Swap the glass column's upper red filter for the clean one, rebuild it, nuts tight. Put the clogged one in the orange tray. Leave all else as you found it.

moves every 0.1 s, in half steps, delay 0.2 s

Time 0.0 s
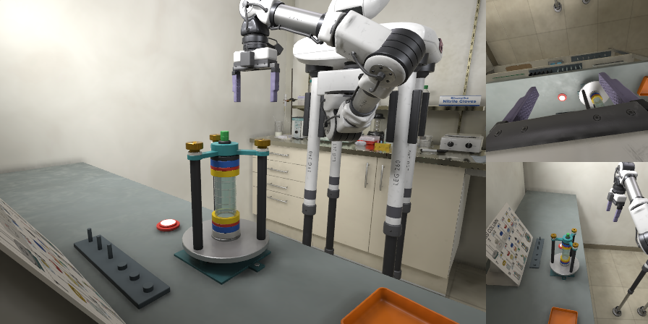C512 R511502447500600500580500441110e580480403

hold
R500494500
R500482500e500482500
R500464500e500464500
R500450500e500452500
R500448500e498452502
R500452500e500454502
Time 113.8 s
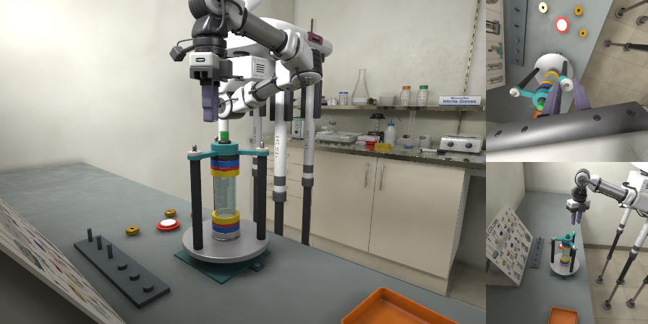C512 R484512408500600500521500598022e549476466

R423534596
R426550590500500500500
R433570580
R442586571
R453602558
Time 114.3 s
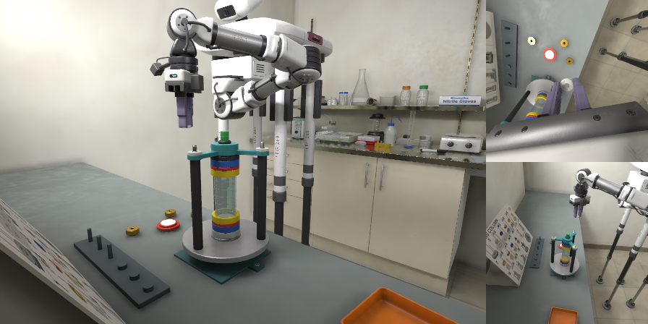C512 R465522431501600499521501598022e547476465

R462612547
R471622536
R478626526
R484626517
R491622511
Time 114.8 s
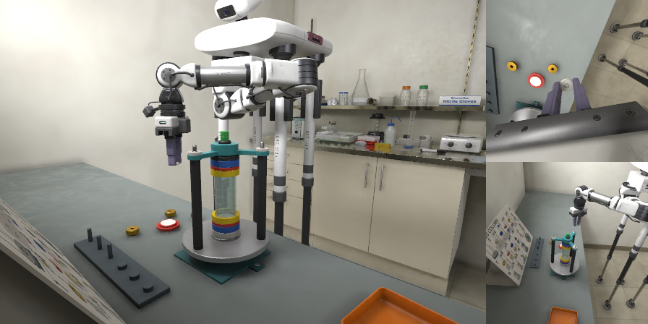C512 R455551443500600500521500598022e544487459

R495608506500498500500
R498586502
R500558500
R500536500
R500516500
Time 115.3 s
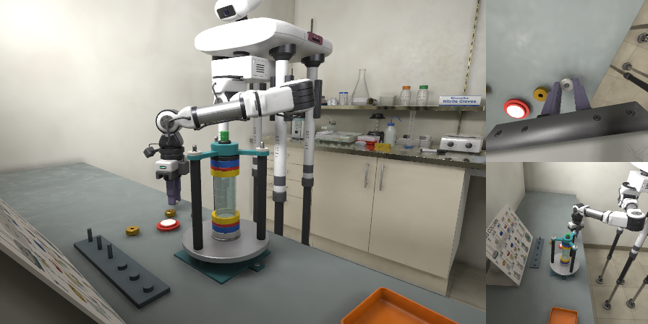C512 R454577445500600500520500598022e541499455

hold
hold
R500500500
hold
hold
hold
R500500500500500500514
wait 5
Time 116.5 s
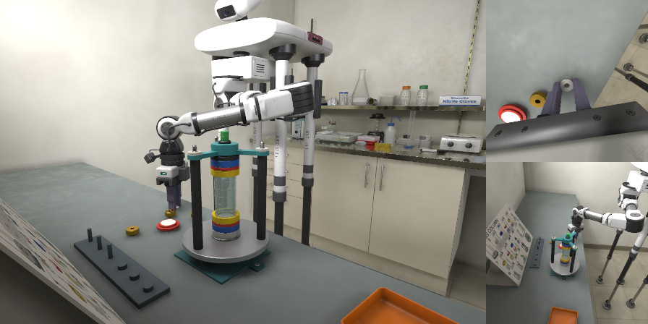C512 R454578445500600500520500598026e541500455

R500492500
R500474500
R500450498
R502422496
R505400494
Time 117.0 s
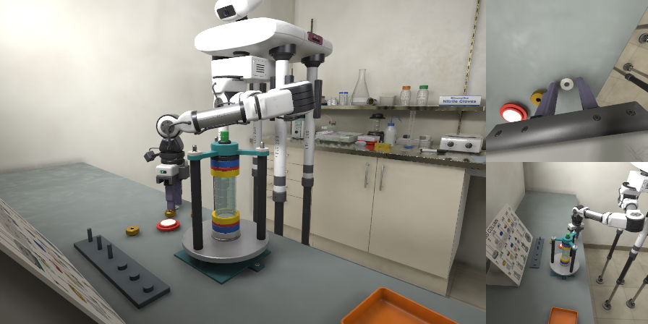C512 R454575444500600500520500598036e542497455

R505384490
R505380484
R510382475
R515386465
R518390455
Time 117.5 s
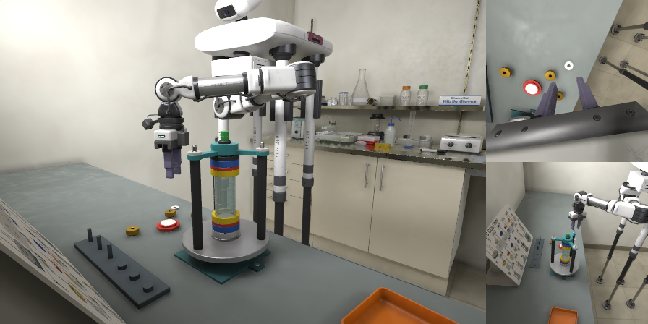C512 R455547442500600500520500598036e544482460

R523398444500502500500
R528408430
R531424420
R534440411
R539456403
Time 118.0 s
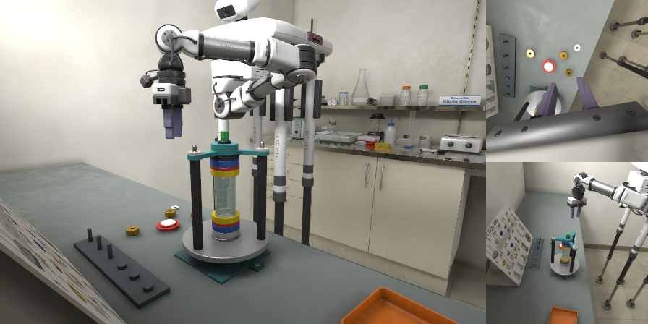C512 R461521427500600500521500598036e543474462

R541470393
R544484389500500500500
R544494385
R544500385
R544502383
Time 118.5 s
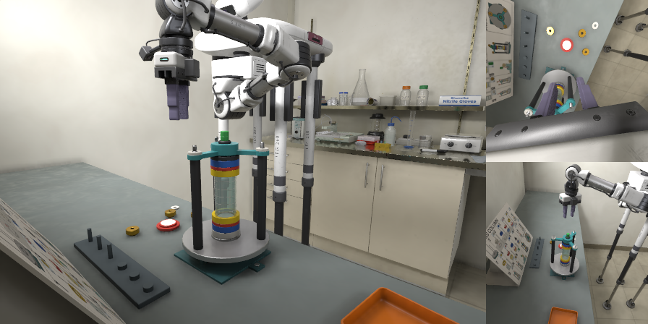C512 R472512401500600501521499598036e537474458

R544506389
R539514401
R529526424
R518548451
R508558475
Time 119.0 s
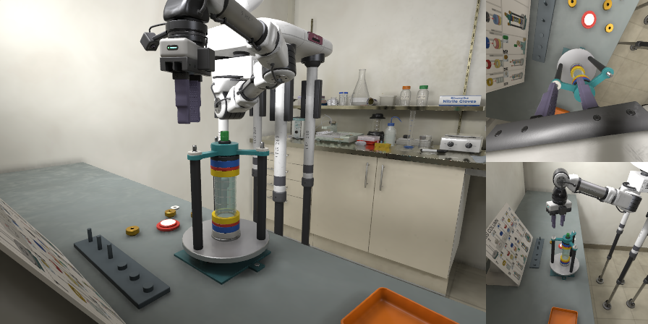C512 R483513374500600501521499598036e524477450

R503554490
R500536498
hold
R500504500
hold
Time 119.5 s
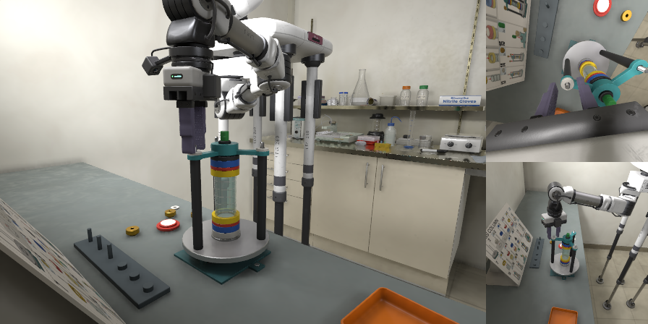C512 R484524369500600500521500598036e524483448

hold
R500500500500500500478
hold
hold
hold
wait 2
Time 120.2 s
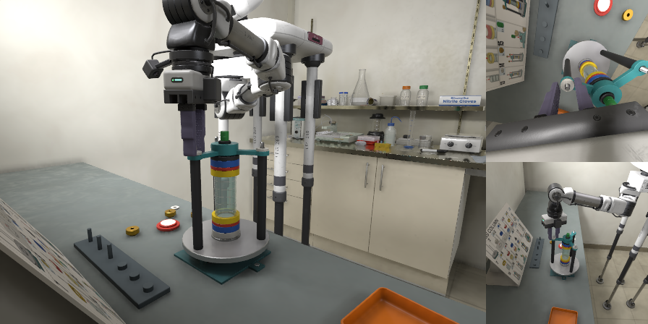C512 R484524369500600500521500598023e524483448

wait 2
R500486500
R500470502
R495448506
R489440515
R475450538
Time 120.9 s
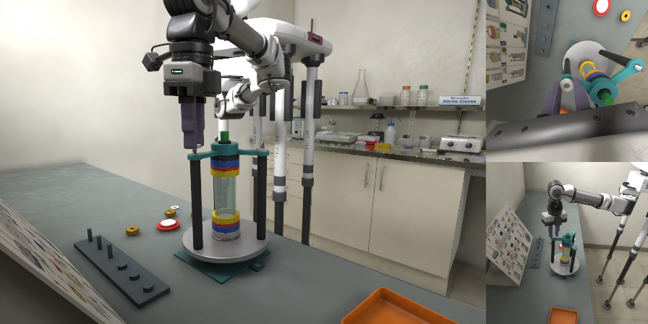C512 R484519370500600500521500598022e523480449

R458472563
R442488585
R433496599
R429500606
R429504606
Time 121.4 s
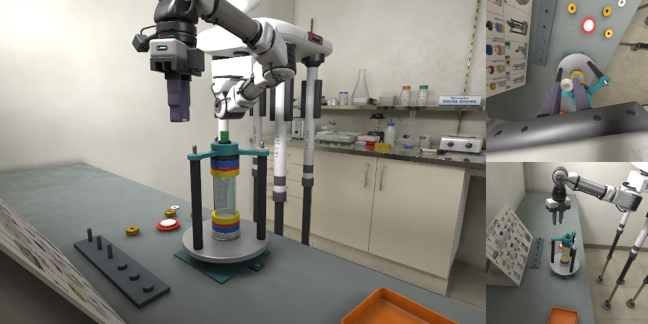C512 R472511386501600499521501598022e529475453

R429514606
R431526602
R436542593
R443556583
R449572574
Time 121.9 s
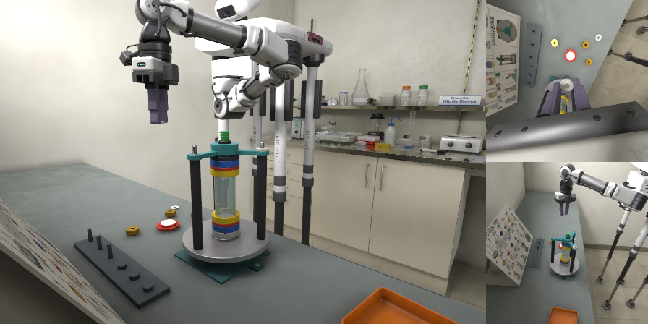C512 R454516413500600499521501598022e532474455

R454586566
R461602555
R468612545
R475618532
R482622525
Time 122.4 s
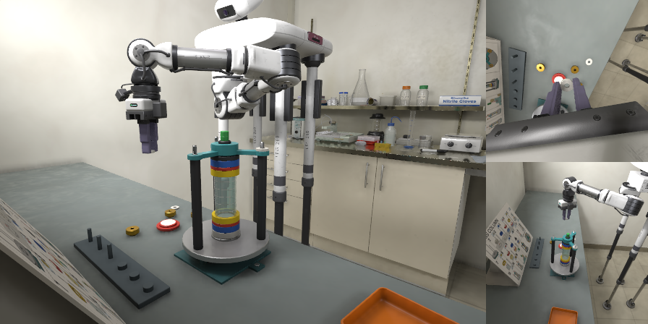C512 R443540429500600500521500598022e530482451

R488622517
R493620509
R495602506
R498582502
R500554500
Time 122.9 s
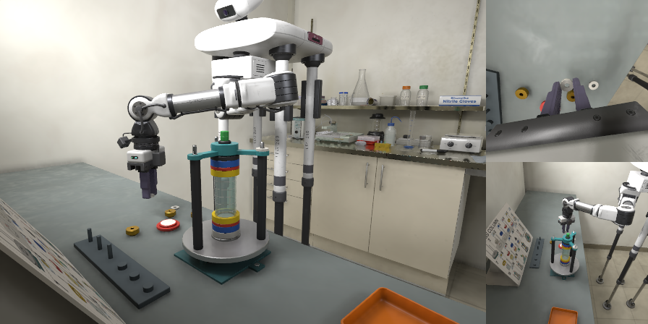C512 R440571433500600500521500598022e528496447

R500532500
R500514500
hold
hold
R500502500500498500514
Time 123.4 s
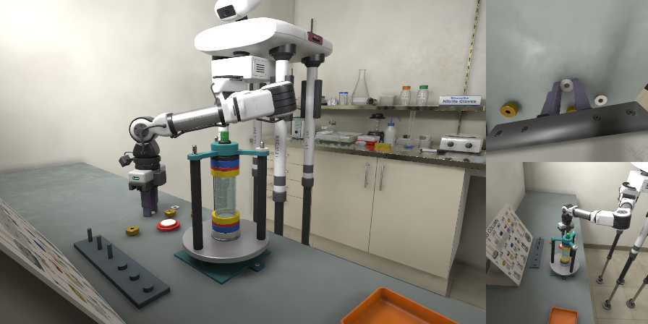C512 R440579433500600500521500598022e527500447

hold
hold
hold
hold
hold
R502490500
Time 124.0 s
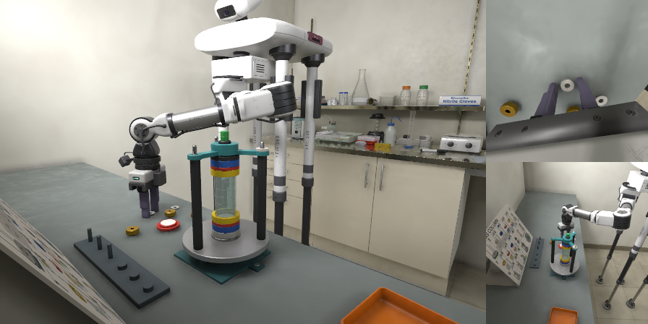C512 R440579433500600500520500598036e527500447

R502466500e502490502
R502434498
R504404498
R508386495
R513376491
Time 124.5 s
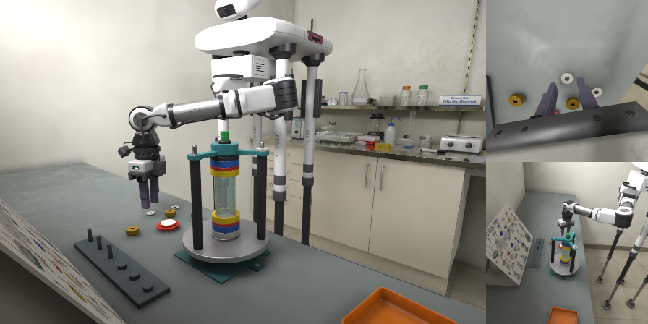C512 R441566433500600500520500598036e529495448

R521374486
R528374480
R538382473
R549390464
R560404455
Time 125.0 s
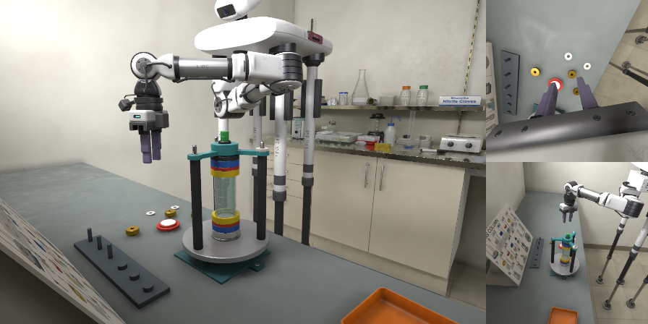C512 R447534429500600500520500598036e533479454

R571416448
R582434439
R590450434
R597468428
R601484424
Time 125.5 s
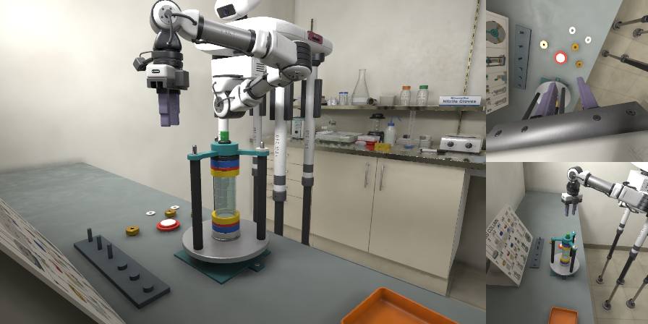C512 R466514414499600500520500598036e541474461

R603494423
R605500423
R605500423
R605500423
R599504426
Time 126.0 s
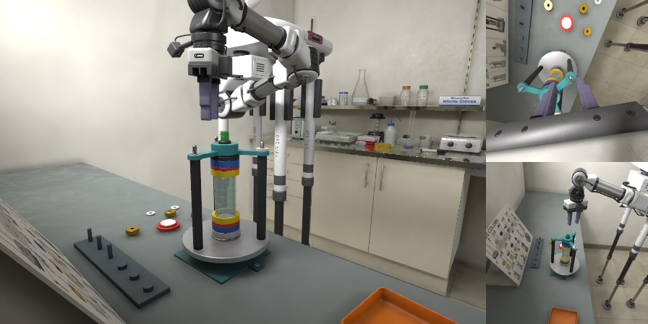C512 R493512395499600501520500598036e546476464

R588510433
R569526448
R541548465
R518558481
R505552494
